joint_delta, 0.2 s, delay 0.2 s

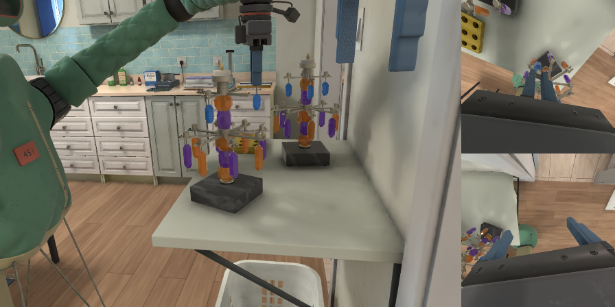R joints -24 133 33 93 128 -89 24, 731 -448 325, 0 0 -100, 0 -100 0, 110. L joints 125 23 -101 100 -58 89 72, 677 -47 261, -1 1 -100, -2 -100 -1, 12. Torso joints 475. Base. Camera 552 -799 345, 8 94 -32, 99 -9 -4

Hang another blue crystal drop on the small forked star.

R500501500500501500501500 L495419519457509488505498 B500500500
